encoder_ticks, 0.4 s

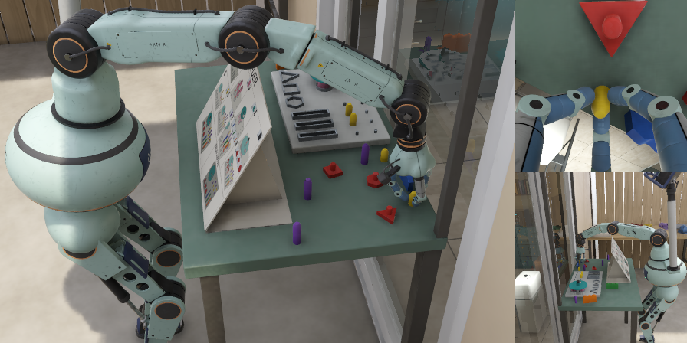R joints 22 70 38 7 58 -118, 663 -265 24, 14 0 -99, -6 100 -1, 16, tips 0 -16 146, 14 8 147, -14 8 146. Torso joints 284. Base. Camera 219 -1295 978, 7 77 -63, 99 -12 -3
2299,2840,2482,2123,2709,703,16,0,-16,146,14,8,147,-14,8,146,284,0,0,2048

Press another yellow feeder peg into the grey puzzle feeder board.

2299,2840,2483,2123,2708,703,1,0,-7,142,2,1,140,-3,2,140,284,0,0,2048
